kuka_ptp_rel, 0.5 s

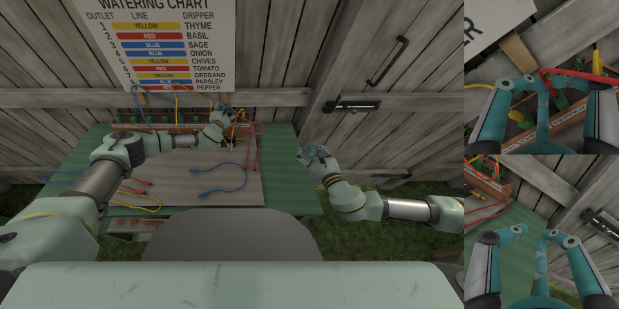R joints 51 72 -99 134 -18 -75 -140, 479 -301 161, 97 10 -22, 10 -100 -1, 17, tips 0 -34 147, 8 4 147, -6 3 146. L joints 68 18 -98 77 -4 -60 -147, 743 33 151, 96 -19 -18, -19 -98 3, 8, tips 0 25 131, 5 1 131, -5 1 131. Torso joints 425. Base. Head 0 53. Camera 100 -2 632, 60 0 -80, 0 -100 0

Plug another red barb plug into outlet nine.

R: PTP_REL {A1 0.03, A2 -0.03, A3 0.01, A4 -0.06, A5 0.03, A6 0.06, A7 -0.01}
R: GRIP(16.3)
L: PTP_REL {A1 -0.89, A2 -0.71, A3 -0.18, A4 -2.11, A5 -2.16, A6 0.89, A7 1.17}
L: GRIP(19.9)
